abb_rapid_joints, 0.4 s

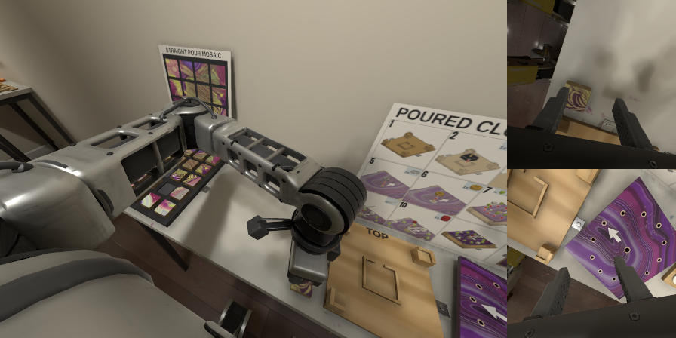R joints 75 87 -68 133 -85 96 3, 297 -324 131, 0 0 -100, 69 -72 0, 58. L joints 81 15 -91 125 81 -93 -151, 259 5 62, 0 1 -100, 99 16 0, 58. Torso joints 376. Base. Head 25 44. Camera 115 35 433, 65 30 -69, 42 -91 0
T_ROB_R: MoveAbsJ [75.3,87.0,-67.8,133.4,-85.3,95.9,2.7], vmax, fine, tool0;
T_ROB_R: g_MoveTo 57.8;
T_ROB_L: MoveAbsJ [80.7,15.2,-91.1,125.2,80.7,-92.7,-150.9], vmax, fine, tool0;
T_ROB_L: g_MoveTo 57.8;
Set_torso [376.1];
Set_base [0.0,0.0,0.0];
Set_head [25.0,43.9];

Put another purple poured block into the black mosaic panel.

T_ROB_R: MoveAbsJ [75.3,87.1,-67.8,133.4,-85.3,95.8,2.6], vmax, fine, tool0;
T_ROB_L: MoveAbsJ [80.1,9.3,-92.0,123.6,79.8,-92.2,-152.6], vmax, fine, tool0;
T_ROB_L: g_MoveTo 58.3;
Set_head [24.9,43.9];
